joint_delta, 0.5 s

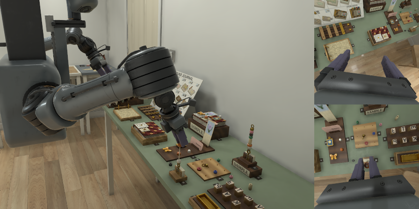R joints 128 48 -120 127 -68 -5 -17, 484 -226 149, 42 2 -91, 4 -100 0, 18. L joints 58 110 -28 132 -66 29 -75, 369 386 279, 48 -33 -81, -50 -86 5, 94. Torso joints 379. Base. Camera 35 -955 572, 40 86 -31, 91 -42 2

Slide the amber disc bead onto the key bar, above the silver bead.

R427497476499541415491497 B500500500
